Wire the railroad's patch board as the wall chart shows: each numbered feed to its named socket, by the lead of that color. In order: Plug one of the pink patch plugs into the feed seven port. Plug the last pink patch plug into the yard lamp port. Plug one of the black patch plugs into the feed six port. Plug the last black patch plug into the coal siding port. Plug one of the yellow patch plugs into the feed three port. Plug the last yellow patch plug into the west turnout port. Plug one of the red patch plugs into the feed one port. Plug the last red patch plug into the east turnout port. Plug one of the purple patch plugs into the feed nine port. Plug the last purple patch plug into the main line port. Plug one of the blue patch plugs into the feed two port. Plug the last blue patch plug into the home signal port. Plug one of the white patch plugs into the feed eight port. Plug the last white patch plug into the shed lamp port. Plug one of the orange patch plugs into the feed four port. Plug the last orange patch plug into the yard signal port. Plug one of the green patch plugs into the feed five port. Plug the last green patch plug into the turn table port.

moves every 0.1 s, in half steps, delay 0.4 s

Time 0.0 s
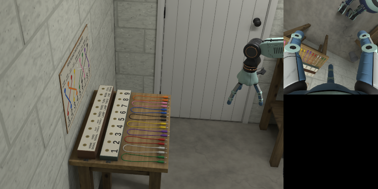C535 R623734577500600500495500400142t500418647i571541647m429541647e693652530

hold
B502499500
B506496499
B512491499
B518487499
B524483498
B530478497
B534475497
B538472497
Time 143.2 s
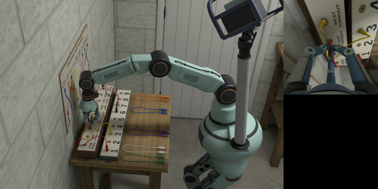C535 R439787597499600497563499422000t500488647i506504646m496504646e525706604

R500520500
R500526500
R500530500
R497502500
R499502499
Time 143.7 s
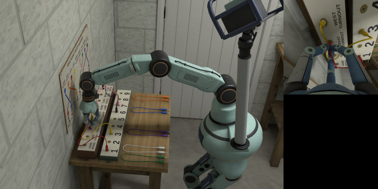C535 R440789597498600497563499422000t500488647i505504646m496504646e524706604

R499504499500500500500
hold
hold
hold
R500500500
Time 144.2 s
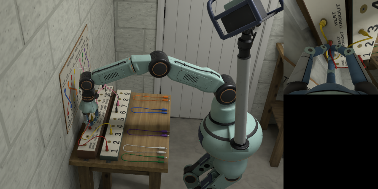C535 R439789597499600497563499422000t500488647i506504646m496504646e524706604

R500498500
hold
hold
Rt500495499i504502500m496502500
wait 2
Rt500495499i504502500m496502500
Rt500494499i505502500m495502501
Rt500493500i504502501m495502501
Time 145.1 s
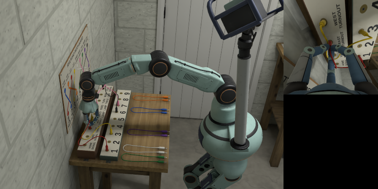C535 R439789597498600497563499422003t500486646i507505645m495505646e525706604

Rt500491501m496501501
Rt500490502i501500501
Rt500490501
Rt500490501
Rt500491500
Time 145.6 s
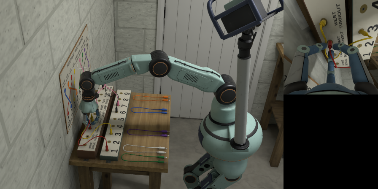C535 R439789597498600497563499422018t500478645i513508646m488508646e525706604

Rt500491500
R500498500t500491500
R500490500
R500476500
R500454500
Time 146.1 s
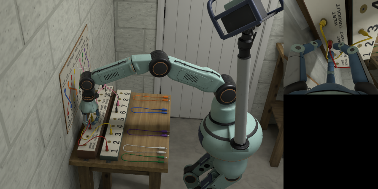C535 R439789597498600497563499422030t500462647i513508647m487508647e525706604

R500434500
R500414500
R503412500500502497500
R517428503501512496500
R535454504501528496500
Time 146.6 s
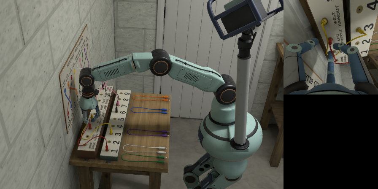C535 R439781597498600497563499422035t500455647i513508647m487508647e525704604

R565486505501550493500
R589510508503566489500
R605524510504576490500
R615530511506580491500
R618532511506580494500
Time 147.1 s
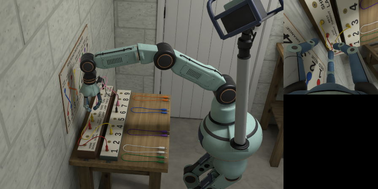C535 R443764597500600498554498416035t500455647i513508647m487508647e530696605

R619534512507582496500
R618532511506582497500
R619532512506582500500
R618532514506580500500
R618532511504582501500
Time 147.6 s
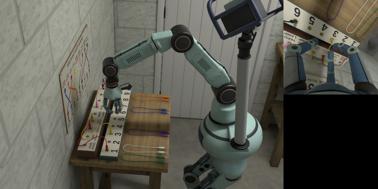C535 R475771600505600499480500402035t500455647i513508647m487508647e548674606

R618532511503584503500
R618534511503582503500
R610538510501578504500
R598542508499572504500
R572550506499556504500
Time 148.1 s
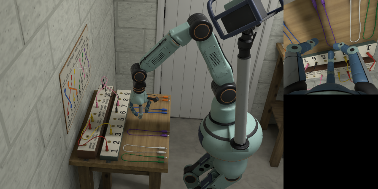C535 R504779602504600500422503438035t500455647i513508647m487508647e568661608

R544558504499536501500
R520558503500518500500
R507552504
R500536506500502500500
R499522507500502500500
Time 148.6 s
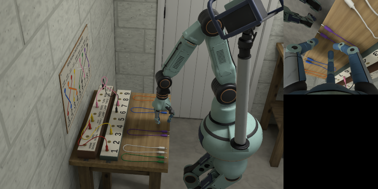C535 R532792604498600500400498504035t500455647i513508647m487508647e580656610

R499510504
hold
hold
hold
R501510499
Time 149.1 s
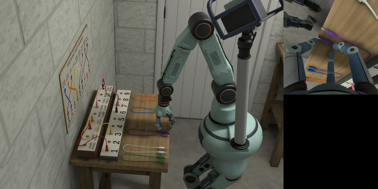C535 R533802606498600500400498510035t500455647i513508647m487508647e570660609

R501520499
R501524499
R500524500
R500518500
R500512500
R500506500
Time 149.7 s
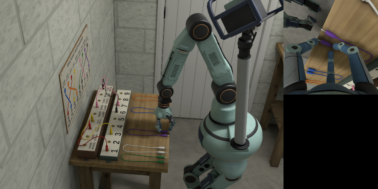C535 R533805606498600500400498510035t500455647i513508647m487508647e567661609

hold
Rt500501500
hold
Ri497498500m503498500
Rt500501499
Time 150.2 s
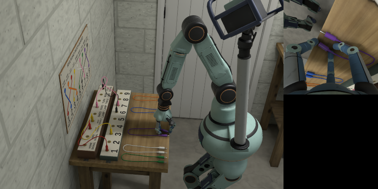C535 R533808606498600500400498510035t500455647i513508647m487508647e562664609

hold
Ri497498500m503498500
Ri496498499m504498499
Rt500500501i496498499m504498499
Rt500499501i496498499m504498499
Ri496498499m504497499
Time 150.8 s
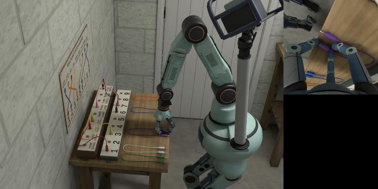C535 R533808606498600500400498510030t500456646i511506647m489506647e562664609

Ri495498498m505497498
Ri494498497m506497497
Ri493498497m507498496
Ri492499496m508499496
Ri492500496m508500496
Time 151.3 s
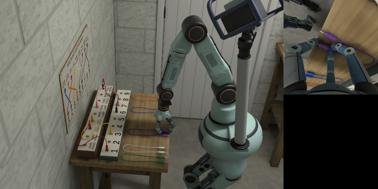C535 R533808606498600500400498510026t500455647i508504646m492504647e562664609

Ri497501499m504500499
R500500500500500497500i499501500m501500500
R499500501498500482500i500501500
R499500501497500466500m500500499
R496500499496500458500
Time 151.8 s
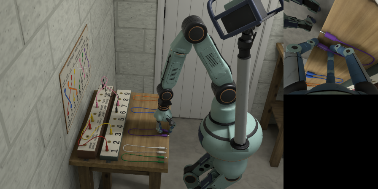C535 R533808606498600500400498510022t500455647i505503645m495503645e562664609

R496500499496498458500i500499500
R496500501496500458500
R496500501496500458500m500500501
R497500500496500458500
R497500500496500458500
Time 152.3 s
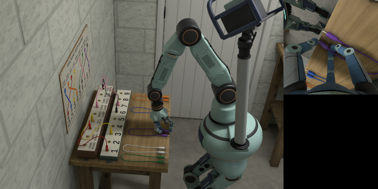C535 R534808605523597498403523509023t500455647i505504645m494503645e557668609

R499502501496500458500
R499502501497500460500
R500502500498500476500
hold
hold
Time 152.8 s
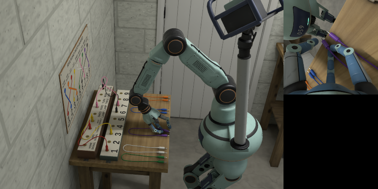C535 R534807606559581494420559508023t500455647i506503646m494503646e542680610

R500500500500500500500
hold
Rt500508500
Rt500503502
Rt500503502
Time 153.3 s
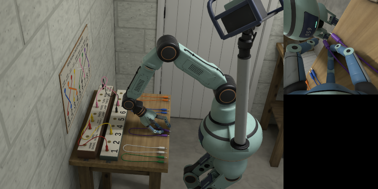C535 R534807606570571493429570507023t500455647i506503646m494503646e534689610

Rt500503502
Rt500503502
Rt500504502
Rt500504502
Rt500506501
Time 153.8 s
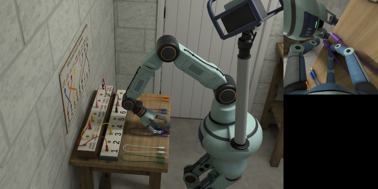C535 R534807606570571493429571507020t500459649i506503646m494503646e534689610

Rt500507500
Rt500509499
Rt500509499
Rt500508499
Rt500508499
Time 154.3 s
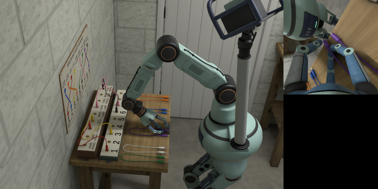C535 R534807606570571493429571507015t500466651i506503646m494503646e534689610

Rt500508498
Rt500509498
Rt500510497m501499499
Rt500510496i499499499
Rt500512495m501497498
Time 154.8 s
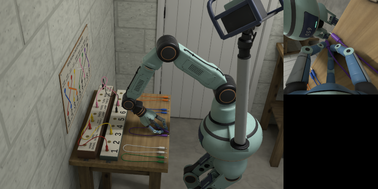C535 R534807606570571493429571507007t500479650i506503646m494503646e534689610

R500496500t500512495i498496498m501495498
R500492500t500512494i498494497m501493497
R500484500i497492497m503492497
R500476500
R500470500
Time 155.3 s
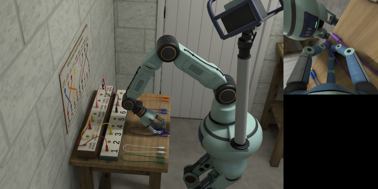C535 R534807606570571493429571507006t500484648i506506646m494506646e534689610

R500468500t500502501i499503500
R500470500t500504500i498505500
R500474500t500504500
R500484500i497504500m505495497
Rt500506498i498501500m504496497
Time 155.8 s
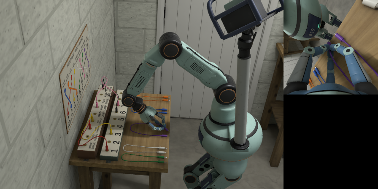C535 R534801606570571493429570507002t500489646i506501645m491504647e537685610

Rt500508497i500498500m504496498
R500500500
hold
Rt500500498i501496499
Rt500499499i501494499m504496498
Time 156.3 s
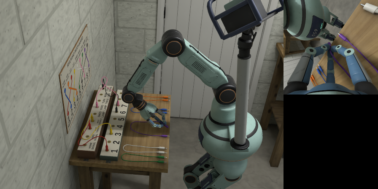C535 R534797606570571493429570507003t500489648i504507646m491504647e540682610

Rt500499498
Rt500503497i500495498
Rt500506496i498497498
Rt500508497i497499499
hold
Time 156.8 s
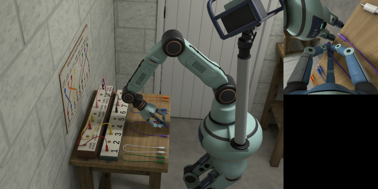C535 R534797606570571493429571507003t500487648i506503646m492504647e540682610

hold
hold
hold
hold
hold
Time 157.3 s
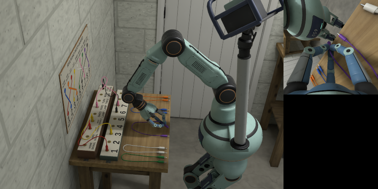C535 R534797606570571493429571507002t500488646i506502646m492504647e540682610

hold
R500488500
R499474501
R492454514492496503500
R481438531480490509500
R461436560468482519500
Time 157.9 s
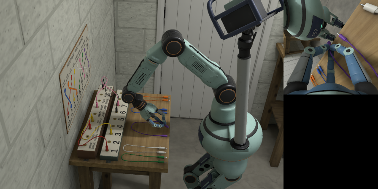C535 R534797606570571493429571507002t500488647i506502646m492505647e540682610

R448448583459474528500
R437466597457466533500
R432480604458460537500
R432490607464454540500
R431492609467448543500
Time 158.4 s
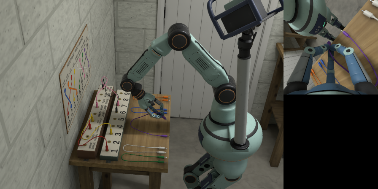C535 R529784613565575488424564492002t500489647i506502646m492505647e548675615

R430494607472442543500
R430496604477440541500
R430500604482436541500
R431502606488432541500
R431502603492428540500
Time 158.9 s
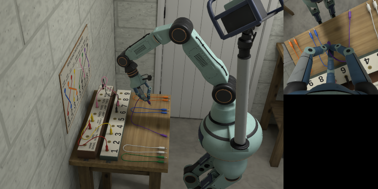C535 R511778640543588478421524443002t500489647i506502646m492505647e551674628

R431502603494426538500
R435506596499428535500
R443512582503434531500
R460520556503450523500
R476532533503470514500
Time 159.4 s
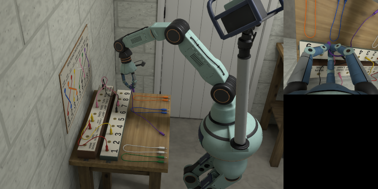C535 R492778669520596482467489406002t500489647i506502646m492505647e547682640

R487542513503486506500
R493546499501494501500
R494536492
R496522493
R499510496
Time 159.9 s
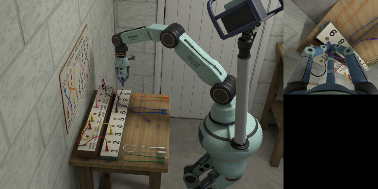C535 R480781688505599487519487403002t500489647i506502646m492505647e543691649

hold
hold
hold
R497504497
R497506494
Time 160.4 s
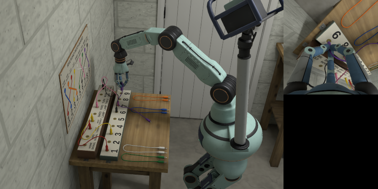C535 R478790688504599488523488404002t500489647i506502646m492505647e541695649

R497508494
R496508496
R496508496
R497508497
R500506497
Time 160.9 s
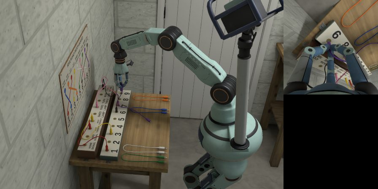C535 R477790687504599488523488404002t500489647i506502646m492505647e541695649

hold
Rt500503500i499501499
Rt500504500i498502499m503497498
Rt500502499i499500500m504497498
R500508500t500507496i492495496m511493494
